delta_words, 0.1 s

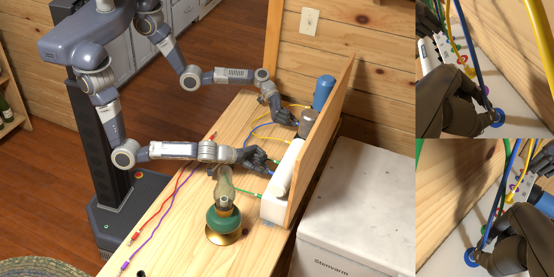R 208 1172 1086, 83 29 -48, 45 18 87, 0, tips 16 37 124, 17 54 126, 6 44 70, -10 40 62, -21 39 56. L 345 1171 1348, 87 29 -40, 46 -17 87, 0, tips 15 -38 124, 17 -55 126, 6 -44 69, -10 -40 61, -21 -40 55. Base. Camera 1235, 0 68 73, 100 1 0

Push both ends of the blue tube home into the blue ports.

R right 16 up 1 near 11 tipaway 0 open 1t503534483i507466480m501500497r500500497l501500499 L right 17 up 1 near 9 tipaway 0t504465482i507535480m500500497r500500498l500500498 B500500500
